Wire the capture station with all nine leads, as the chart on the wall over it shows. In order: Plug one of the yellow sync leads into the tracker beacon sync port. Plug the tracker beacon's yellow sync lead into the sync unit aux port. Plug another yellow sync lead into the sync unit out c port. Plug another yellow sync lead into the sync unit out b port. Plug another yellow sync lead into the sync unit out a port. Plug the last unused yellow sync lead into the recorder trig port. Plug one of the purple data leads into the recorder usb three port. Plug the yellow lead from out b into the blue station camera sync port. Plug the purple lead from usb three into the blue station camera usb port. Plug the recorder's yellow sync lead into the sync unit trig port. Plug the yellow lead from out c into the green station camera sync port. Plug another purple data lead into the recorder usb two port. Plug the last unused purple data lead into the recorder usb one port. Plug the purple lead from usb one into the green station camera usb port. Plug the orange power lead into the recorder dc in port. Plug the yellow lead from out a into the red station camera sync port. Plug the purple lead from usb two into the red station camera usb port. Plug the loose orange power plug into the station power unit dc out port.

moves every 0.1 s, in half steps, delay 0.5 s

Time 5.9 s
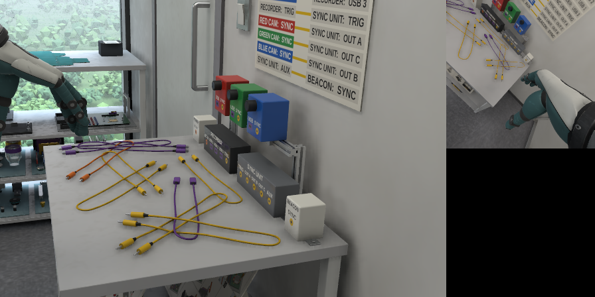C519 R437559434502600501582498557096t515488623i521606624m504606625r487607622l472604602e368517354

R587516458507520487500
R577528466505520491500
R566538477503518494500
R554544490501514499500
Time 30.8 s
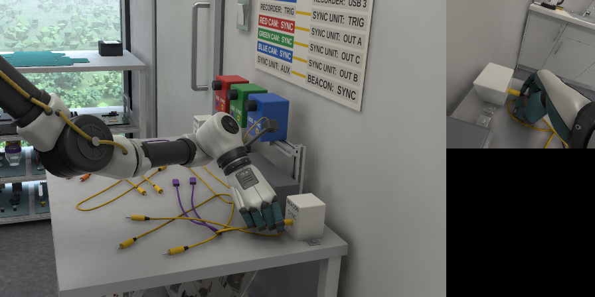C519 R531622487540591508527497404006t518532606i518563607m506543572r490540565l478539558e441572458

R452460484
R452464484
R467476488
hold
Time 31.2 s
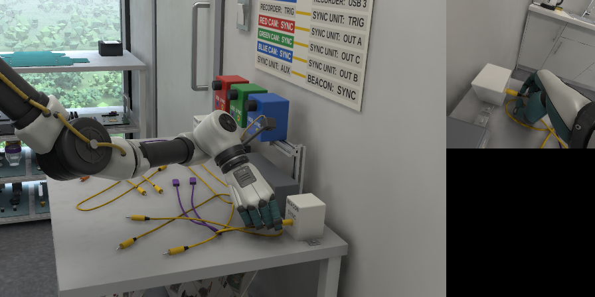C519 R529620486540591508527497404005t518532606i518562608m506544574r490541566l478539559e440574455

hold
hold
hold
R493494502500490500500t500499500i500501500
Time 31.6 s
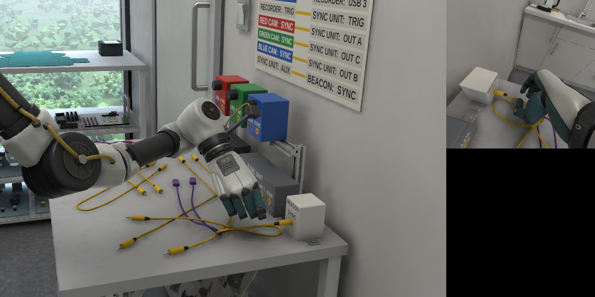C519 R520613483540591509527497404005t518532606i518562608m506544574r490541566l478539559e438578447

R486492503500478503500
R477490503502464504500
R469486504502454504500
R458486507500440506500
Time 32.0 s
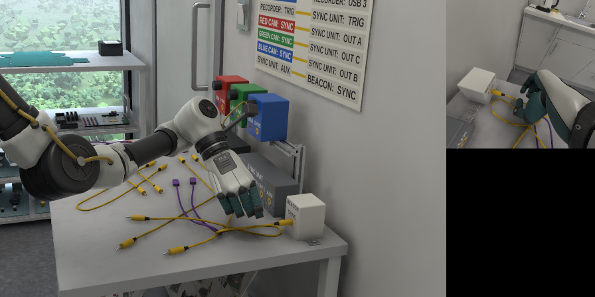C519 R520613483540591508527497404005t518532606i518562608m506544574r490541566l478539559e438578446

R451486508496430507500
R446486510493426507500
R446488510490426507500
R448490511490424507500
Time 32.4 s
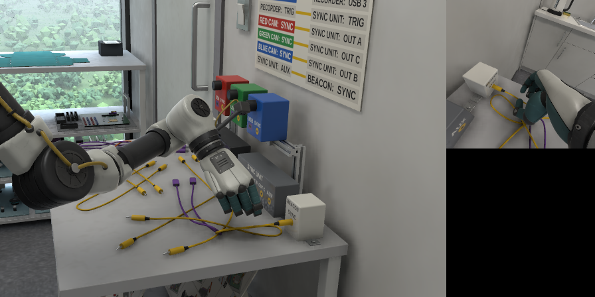C519 R517612484536592515543498410006t518532606i518563608m506544574r490541566l478539559e437579441

R449494513487426507500
R451496517486426506500
R451500517486428506500
R452502518486426506500
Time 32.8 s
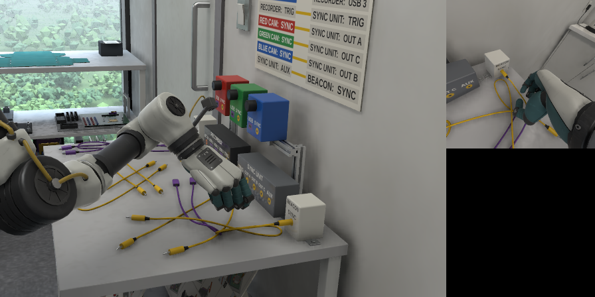C519 R506610486520594526583498444006t518532606i518563608m506544574r490541566l478539559e435579419

R452504518485426505500
R452504518486426503500
R450506518487426505500
R451508517490426504500
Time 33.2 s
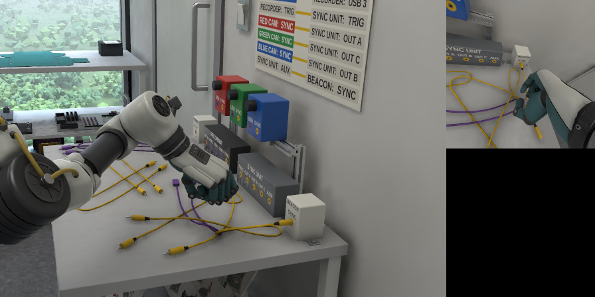C519 R496610489502597523600499493006t518532606i518563608m506544574r490541566l478539559e438572405

R449510515493424504500
R448514514496424504500
R447514513499426504500
R446516510503428503500
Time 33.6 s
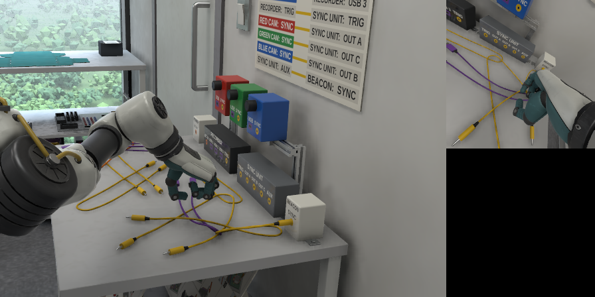C519 R486612492491599511591504542006t518532606i518563608m506544574r490541566l478539559e444564398

R448518508507430501500
R453518505510440501500
R462516502510454501500
R473510499508468500500
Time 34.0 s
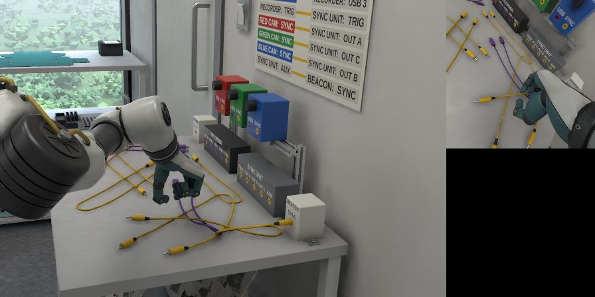C519 R477614494485599502563508577006t518532606i518563608m506544574r490541566l478539559e448558396

R480506500507478498500
R490502502
R494500503503496500500
R499498501
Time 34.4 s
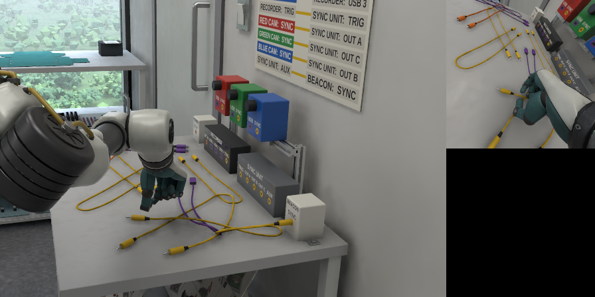C519 R467618495484599500524504597006t518532606i518563608m506544574r490541566l478539559e449555395

hold
hold
R503508508
R509518517499498499500
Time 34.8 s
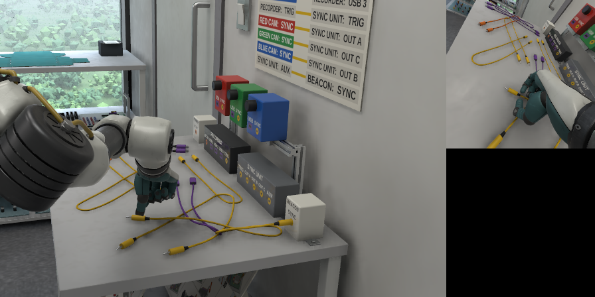C519 R464619495485599502510500599006t518532606i518563608m506544574r490541566l478539559e449555394

R510526521499496499500
R510524521
R503522514
R499520507
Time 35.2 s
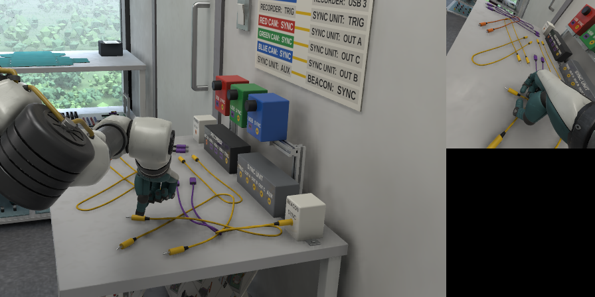C519 R464619495485599502510500599006t518532606i518563608m506544574r490541566l478539559e449554394

R499516501
R500512500
R500506500
R499504501
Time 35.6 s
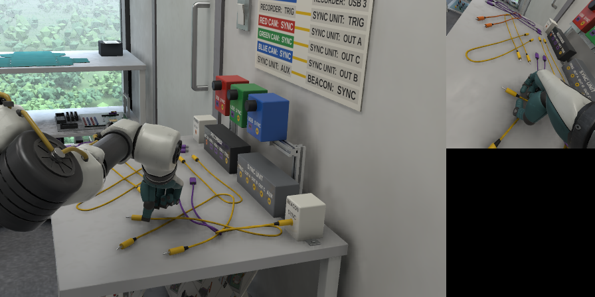C519 R466625498485599501508500600006t518532606i518563608m506544574r490541566l478539559e444564399

hold
hold
Rt500504501i500496501
hold
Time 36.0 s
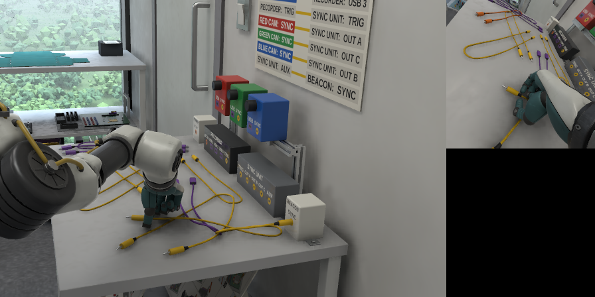C519 R466628499485599501508500600006t518532606i518562607m506544574r490541566l478539559e441568402

Ri500496501
Rt500502500i501495500
hold
Rt500502500i501495500
Rt500497501i500496501
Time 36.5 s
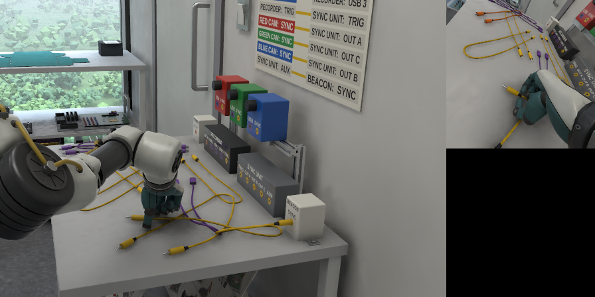C519 R466628499485599501508500600005t518532606i518562607m506544574r490541566l478539559e441569402

Rt500501499i500497499m500500499r500500499
Rt501507497i501494496m500500497r500500497l501500498
Rt501511495i502491494
Rm500500497r500500497l501500497
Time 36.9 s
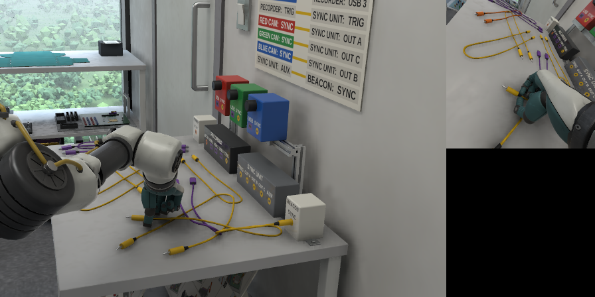C519 R466628499485599501508500600000t518536606i519555607m506544574r490541566l478539559e441569402

Rm500500497r500500497
Rt501509496m500500497r500500497l500500498
R497494500m500500497r500500497l500500498
R497488500m500500497r500500497l500501498
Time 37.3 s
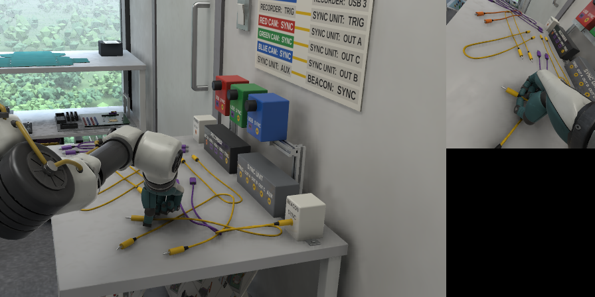C519 R466628499485599501508500600000t518537605i519553607m506544572r490541564l479539558e441569402

R499484501t501508496i502492496m500500497l500501498
R499480501t500505498i501495498m500500497r500501497l500501498
R497478500t500504499i499496499m500500497l500501498
R497478500i497496498
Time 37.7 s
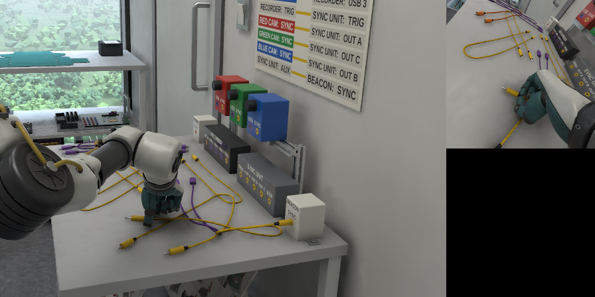C519 R466628499485599501508500600000t518538605i519553606m506544569r490540561l479539555e441569402

Rm500501498r499501499l500501499
R499492501t501505498i501495497
hold
Rr500501499
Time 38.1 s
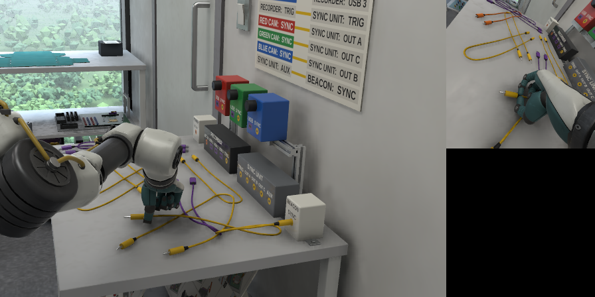C519 R466626499485599501508500600000t517538605i521553608m506544565r490541558l479541552e443566401

hold
hold
R499498501
R500500503
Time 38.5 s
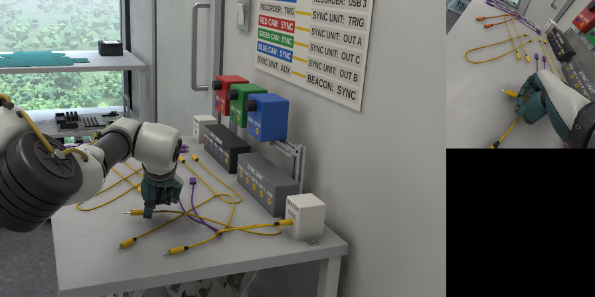C519 R466623499485599501508500600000t517537606i519553608m506545563r490542557l478542551e444564400

hold
hold
hold
R502486507500506500500t501506497i501494496
R506474511500514500500i501493496
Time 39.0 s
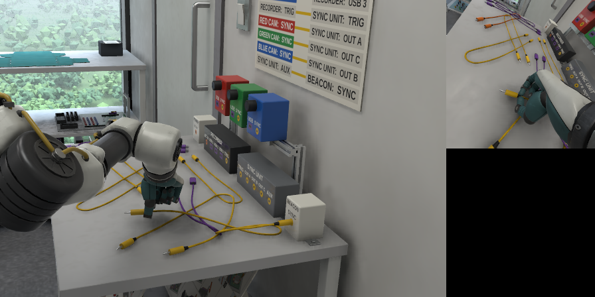C519 R466624499485599501508500600000t517537606i519553608m506545563r490543556l478542551e444565400

R512460517500524500500
R516452518500534500500
R522442521500544500500
R526436522503554500500
R530436518506562500500t502507497
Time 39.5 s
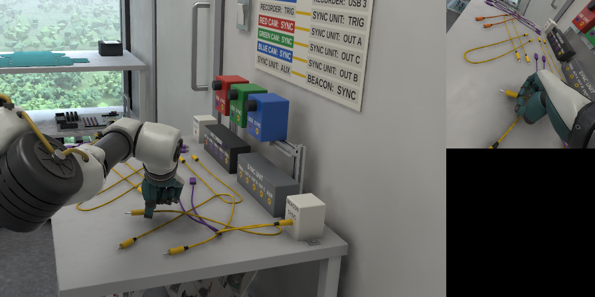C519 R467622500485599502511500599000t517538606i519553608m506545563r490543556l478542551e444565401

R533442512508568500500
R534448505511572500500t502508496i502492495
R537454499514574500500t502510495i502490494
R539464493514574500500t502511494i502489493
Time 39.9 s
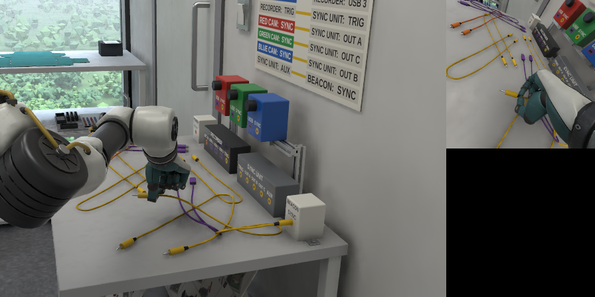C519 R470614503486599505531500595000t517538606i519553608m506545563r490543556l478542551e446563401

R539472491513574501500t502512493i501488492
R538482489513576501500t502514492i502487491
R539490488514576502500
R538502489513576504500
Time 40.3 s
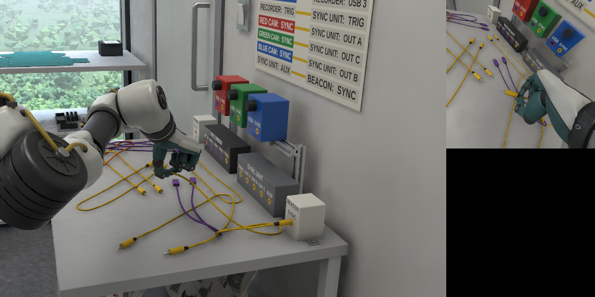C519 R478602505491598517574495567000t517538606i521553608m506545563r490543556l478542551e443567403

R538508492511574505500
R538518498512574508500
R537526502512574508500
R536536506512574508500
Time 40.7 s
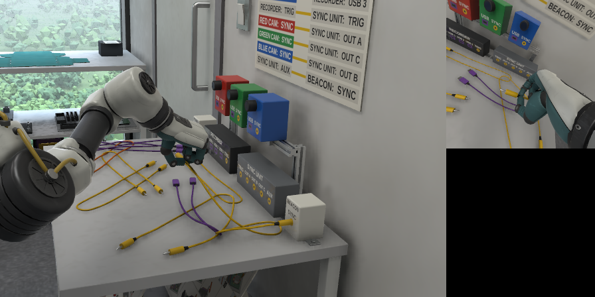C519 R487597503502596529597491522000t517538606i519552608m506545562r490543556l478542551e435577412

R536542509511574505500
R536550512511574505500t502510495i502490494
R534558513513574504500t502511494i502489493
R531568513513574501500t502507497i502493496
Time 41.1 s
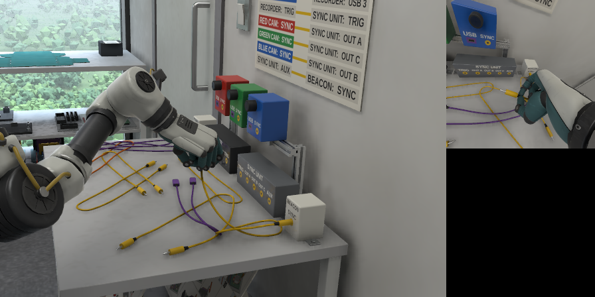C519 R495599502514593533596496471000t517538606i519553608m506545562r490543556l478542551e429584428

R529574511511572500500
R527566509508556500500t502508496i501491495
R531552511504538498500t501510495i499490494
R534536511503520500500t502511494i500489493
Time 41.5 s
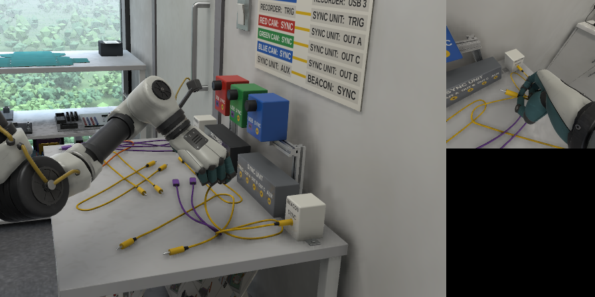C519 R502607503525592531574503432000t517538606i519553608m506545562r490543556l478542551e427585442

R531520511t502513493i501488492
R520506505t503514492i502486491
Rt503513493i503488492
Rt502508496i502492495
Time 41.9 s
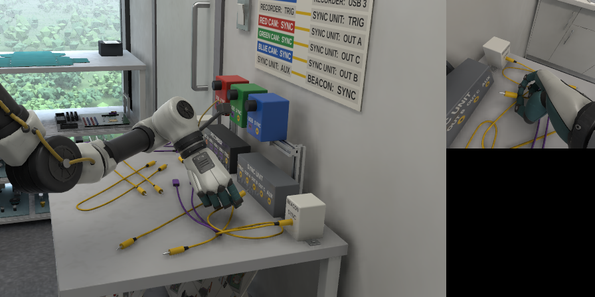C519 R510622506538590523532510406000t517538606i521552608m506545562r490543556l478542551e429579462

Rt501507497i501493496
hold
hold
hold
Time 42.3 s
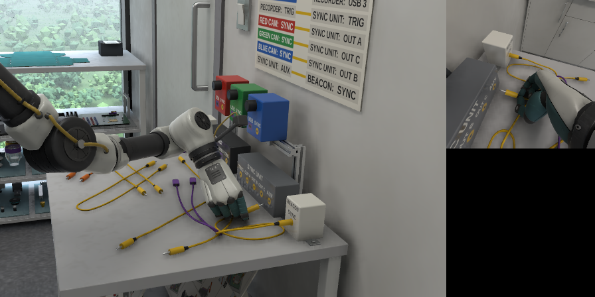C519 R516627508539590521527511404000t517538606i519552608m506545562r490543556l478542551e432575467

R497496497
hold
hold
hold
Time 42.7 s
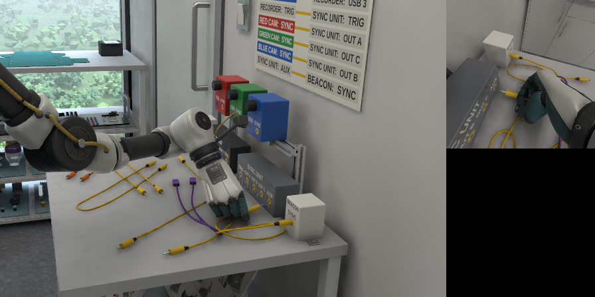C519 R516627508539590521527511404000t516538606i519552609m506545562r490543556l478542551e432575467

R497488497499500499500
R498482496
R501484499
R504492501
R504494501
hold
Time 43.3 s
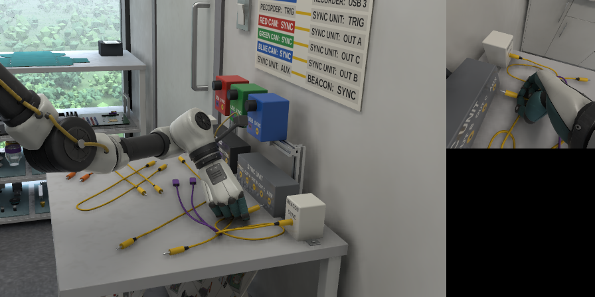C519 R516627508539590521527511404000t516538606i519552609m506545562r490543556l478542551e432575467

hold
hold
R500498500
R501498501
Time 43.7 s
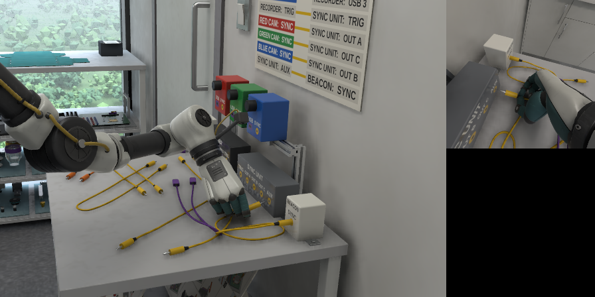C519 R516625507540589521527510404000t516538606i519552609m506545562r490543556l478542551e432575467

R503498503501498499500
R506496503
R506496503
R506492503
R501490501
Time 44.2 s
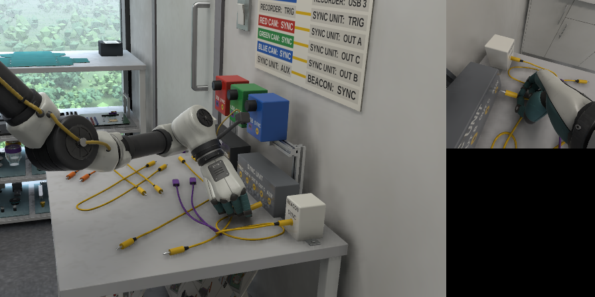C519 R517625508539590521527510404000t516538606i519552609m506545562r490543556l478542551e433574467

R501486501
R499484501
R499484501t502508496
R499484504t502510495i502491494
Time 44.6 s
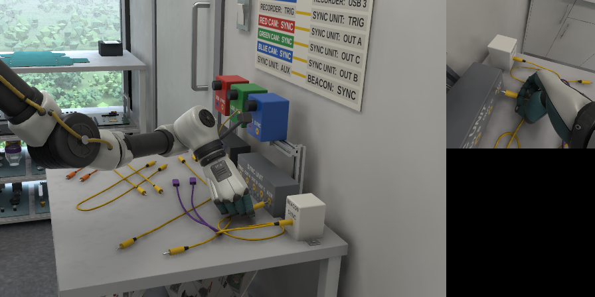C519 R519625508540589522528511405000t516538606i519552609m506545562r490543556l478542551e433573468

R499484504t502511494i502490493
R497486506t503512493i503488492
R499490504t503514492i503487491
Rt503515491i503486490
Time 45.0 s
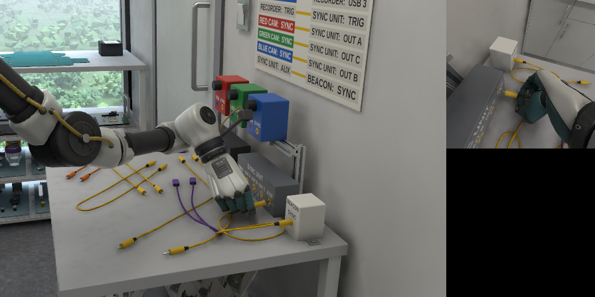C519 R519623509540589522528511405000t516538607i519553609m506545562r490543556l478542551e434573468

hold
hold
R504496501t504521486i505481485m500500501
R506496503t505525481i506477480
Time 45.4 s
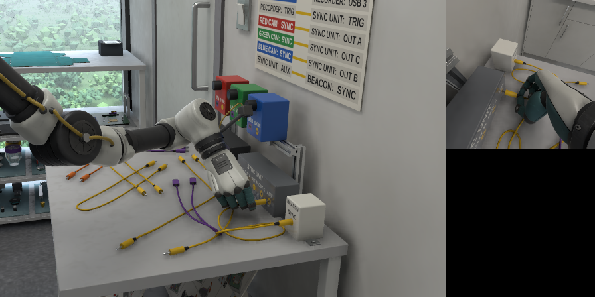C519 R519621510540589521528511405000t516538606i519552608m506545562r490543556l478542551e434573469

R510496504
R510494504t505525481
R513492507m500500499
R513492510i506476479
R513490512
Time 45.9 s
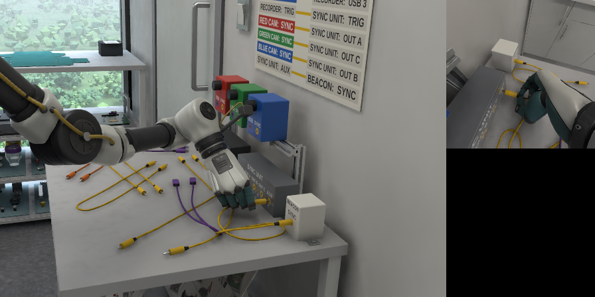C519 R519622510540589521528511405000t516538606i519553608m506545563r490543556l478542551e434572470

R513490515
R517488517
R519486518
R522486518
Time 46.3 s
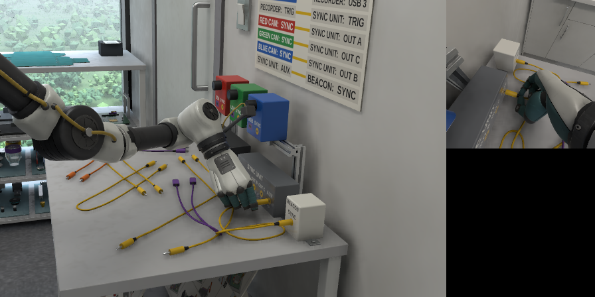C519 R520622510539590521528510404000t516539606i519553608m506545563r490543556l478542551e435570471

R523486519
hold
R522488518
R513490510
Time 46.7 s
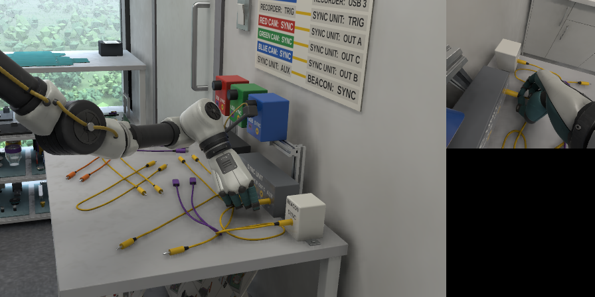C519 R521622511539590520527510404000t515540606i519554609m506545562r490543556l478542551e436568473

R504494504
R499496501
R496496502
hold
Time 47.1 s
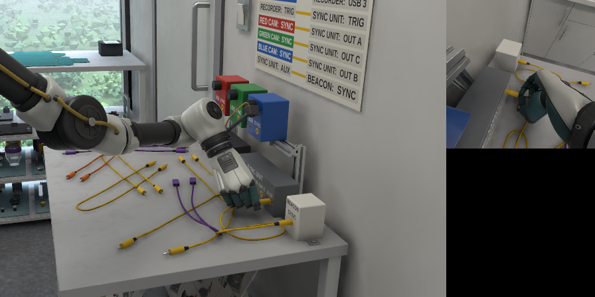C519 R521622511539590520527510404000t514541605i519555608m506545562r490543556l478542551e436567474

R500494503
R502494504500500500500
hold
hold
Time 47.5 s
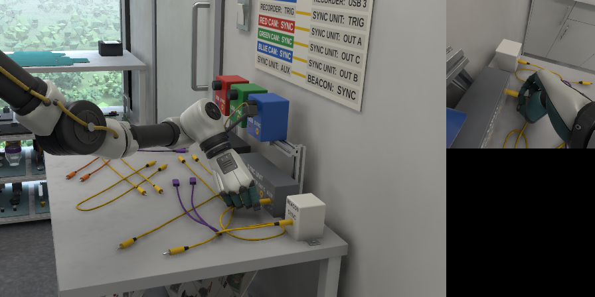C519 R521622511540589521527511404000t515541605i519555608m506545562r490543556l478542551e435570472

Rt506523483i506475480
Rt505516488i504481486m500499503r500499502l500499501
Rt503503497i501494495m500498507r500498506l501499503
Rt503493502i500505499m500500508l501497506
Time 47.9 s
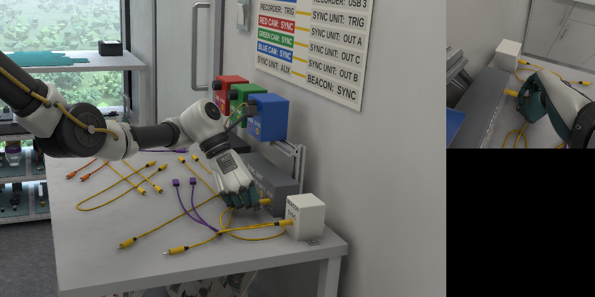C519 R521622511540589521527510404000t515541605i519555608m506545562r490543556l478542551e435570472

Rt503492503i499507500m500500509l501498507
Rt502492502i499507500r500500502
Rt500496500r500500502
Rt500499499i500501500r500500502
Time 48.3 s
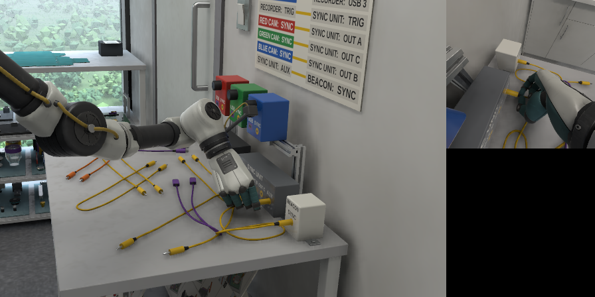C519 R521622511540589521527510404000t515540605i519555608m506544565r490541558l478541552e435570472

Ri500499500r500500502l500500501
R491490497t500501500r500500502
R484484496
R472472492r500500501
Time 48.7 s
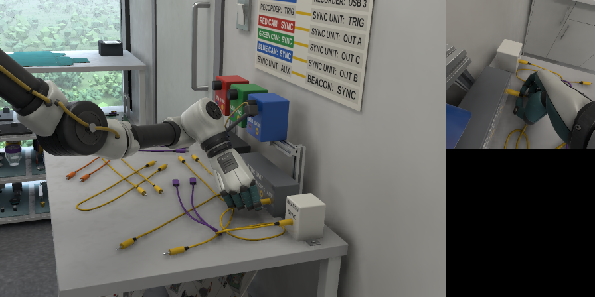C519 R522622512540589521527511404005t518532607i518562608m506544574r490541563l479539559e436569473

R460466487
R447466483
R440474479
R439480477
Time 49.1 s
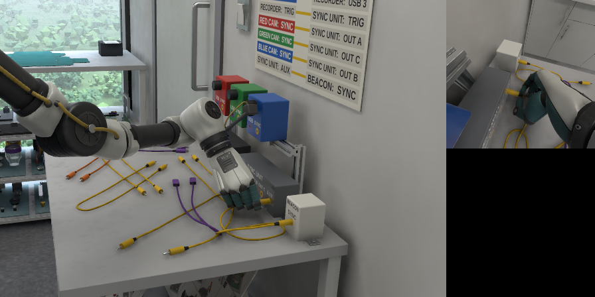C519 R521621512540589521528511404005t518532607i518562607m506544574r490541565l479539560e435570472

R443482479
R461486485
hold
R496496499
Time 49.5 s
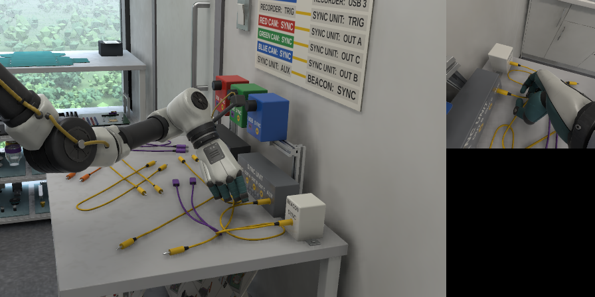C519 R511615508540589521528511404004t518533607i518562607m506544574r490541566l479539560e430577464

hold
hold
B502502500
B508508500
